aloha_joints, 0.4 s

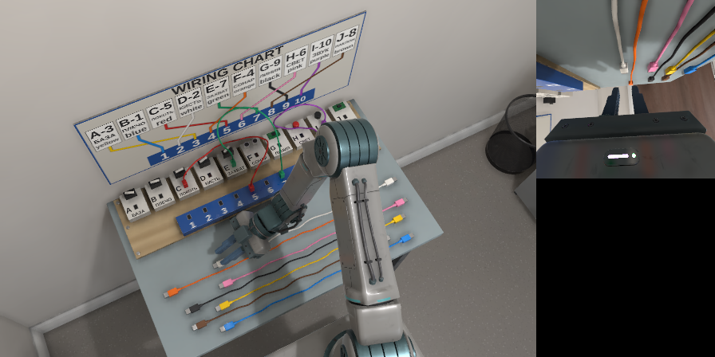R joints 18 59 15 119 73 44 8, 452 149 57, -2 82 -57, -100 -2 1, 22. Torso joints 590. Base. Camera 41 237 1358, 39 -20 -90, -44 -90 1
[0.312, 1.029, 0.253, 2.084, 1.279, 0.760, 0.135, 0.20, 0.590, 0.000, 0.000, 0.000]

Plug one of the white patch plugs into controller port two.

[0.314, 1.051, 0.252, 2.071, 1.279, 0.758, 0.119, 0.20, 0.590, 0.000, 0.000, 0.001]
